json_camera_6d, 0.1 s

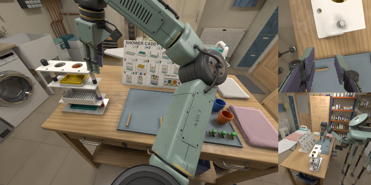R -157 -103 401, -20 67 71, 29 -65 70, 33. Base. Head 8 42. Camera 493, 0 -74 -68
{"arm": {"position": [-0.157, -0.103, 0.401], "rotation": [-0.935, -0.348, 0.062, 0.289, -0.651, 0.702], "gripper": 0.033}, "base": [0.000, 0.000, 0.000], "head": [0.141, 0.741]}

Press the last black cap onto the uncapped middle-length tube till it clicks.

{"arm": {"position": [-0.108, -0.083, 0.402], "rotation": [-0.942, -0.330, 0.058, 0.271, -0.650, 0.710], "gripper": 0.033}, "base": [0.000, 0.000, 0.000], "head": [0.142, 0.741]}
